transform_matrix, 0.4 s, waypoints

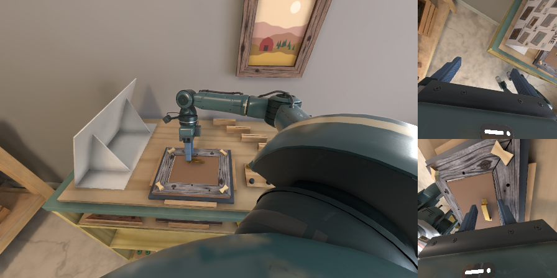R 434 -300 68, -26 27 -93, 62 -69 -37, 46. L 596 253 415, 29 -19 -94, -56 -83 -1, 110. Base. Head -45 42. Camera 88 -59 521, 52 -53 -67, -71 -71 0
right matrix: 0.739 0.622 -0.257 0.434 0.673 -0.689 0.267 -0.300 -0.011 -0.370 -0.929 0.068; gripper: 0.046
left matrix: 0.780 -0.556 0.287 0.596 -0.525 -0.831 -0.186 0.253 0.342 -0.006 -0.940 0.415; gripper: 0.110
base: 0.000 0.000 0.000
head: -0.786 0.734

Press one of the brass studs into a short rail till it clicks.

right matrix: 0.739 0.623 -0.256 0.437 0.673 -0.689 0.267 -0.301 -0.010 -0.369 -0.929 0.098
left matrix: 0.780 -0.557 0.287 0.596 -0.525 -0.831 -0.186 0.253 0.342 -0.006 -0.940 0.415
head: -0.784 0.734
